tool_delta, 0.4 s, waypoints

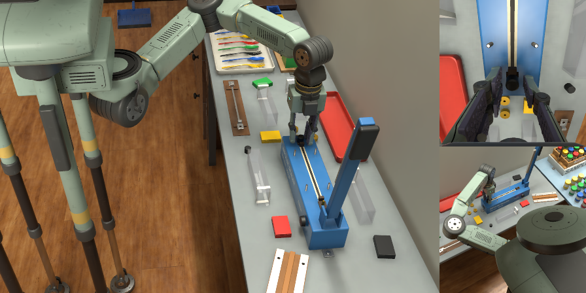R 218 827 999, 0 100 0, -99 0 -11, 30. Base. Camera 921, 0 66 76, 100 -1 0

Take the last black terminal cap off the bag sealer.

R500500500500500500478 B500500500
